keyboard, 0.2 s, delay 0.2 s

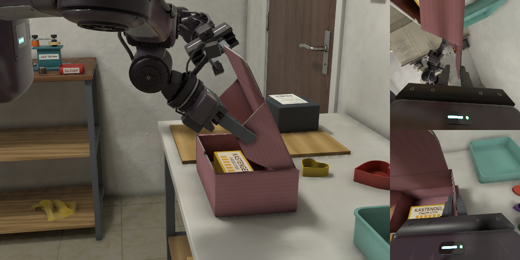R 91 276 856, 79 60 11, 13 1 -99, 9. L 60 171 1055, 25 18 -95, 86 -48 14, 24. Base. Camera 429, 0 30 96, 100 1 0

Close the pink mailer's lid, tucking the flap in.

R> z11 L> s1 x24
